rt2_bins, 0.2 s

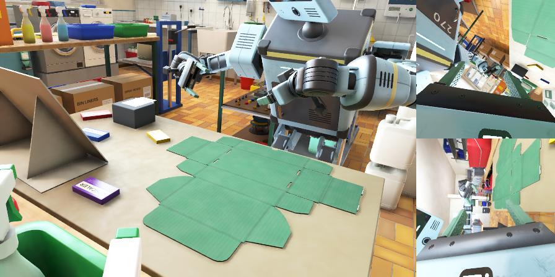R 376 -311 169, 51 85 -12, 23 -27 -93, 88. L 462 -2 203, -61 -68 -41, 79 -46 -41, 88. Base. Camera 1285 276 415, -79 -47 -39, -53 85 5

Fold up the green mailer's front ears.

0 143 152 130 149 119 138 51 129 135 124 128 174 161 51 128 128 128
